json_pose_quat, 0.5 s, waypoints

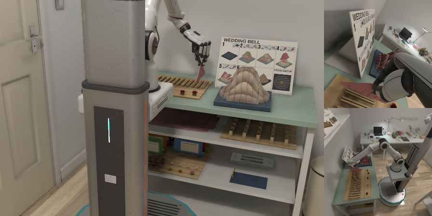R 678 -119 904, 0 -8 -100, -12 -99 8, 0, tips 21 57 176, 24 75 178, 9 64 90, -14 60 80, -31 60 72. Base. Camera -1278 -541 1372, 89 29 -35, 32 -95 2
{"arm": {"position": [0.678, -0.119, 0.904], "rotation": [0.041, 0.997, -0.062, 0.005], "gripper": 0.000, "thumb": [0.021, 0.057, 0.176], "index": [0.024, 0.075, 0.178], "middle": [0.009, 0.064, 0.090], "ring": [-0.014, 0.060, 0.080], "little": [-0.031, 0.060, 0.072]}, "base": [0.000, 0.000, 0.000]}

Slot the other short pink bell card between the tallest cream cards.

{"arm": {"position": [0.666, -0.145, 1.019], "rotation": [0.037, 0.997, -0.061, 0.005], "thumb": [0.022, 0.068, 0.173], "index": [0.025, 0.064, 0.174], "little": [-0.030, 0.059, 0.072]}}
